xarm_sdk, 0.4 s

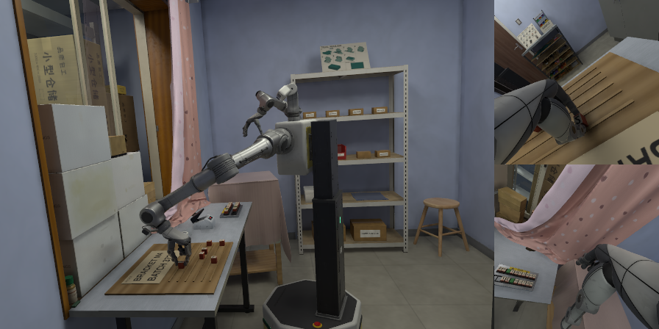R 407 -239 484, 0 0 -100, 100 0 0, 104, tips 9 -10 133, 25 112 135, 7 113 135, -11 113 131. L 332 719 34, 0 -1 -100, 94 33 0, 8, tips 16 -33 134, 17 -66 135, 7 -47 76, -11 -43 68. Base. Camera -474 1725 598, 43 -89 -14, -90 -42 -7
right.set_servo_cartesian([406.8, -239.2, 483.7, -179.9, 0.1, 90.0])
right.set_gripper_position(850)
right.move_thumb(8.8, -10.0, 133.1)
right.move_index(24.9, 112.3, 134.9)
right.move_middle(6.5, 112.7, 135.3)
right.move_ring(-11.4, 113.1, 131.3)
left.set_servo_cartesian([332.4, 719.3, 34.1, -179.8, 0.3, 109.6])
left.set_gripper_position(62)
left.move_thumb(15.6, -32.7, 133.8)
left.move_index(16.9, -66.0, 135.1)
left.move_middle(6.7, -46.8, 76.2)
left.move_ring(-10.6, -43.3, 67.7)
base.move(0.0, 0.0, 0.0)

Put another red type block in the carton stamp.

right.set_servo_cartesian([406.7, -239.2, 483.8, -179.9, 0.0, 90.0])
right.move_thumb(8.8, -9.9, 133.1)
left.set_servo_cartesian([336.6, 699.9, 68.8, -179.7, 0.7, 109.6])
left.set_gripper_position(0)
left.move_thumb(17.5, -51.8, 127.2)
left.move_index(19.8, -47.9, 128.5)
left.move_middle(6.8, -46.9, 71.2)
left.move_ring(-10.6, -44.4, 62.7)
base.move(0.1, 0.0, 0.0)
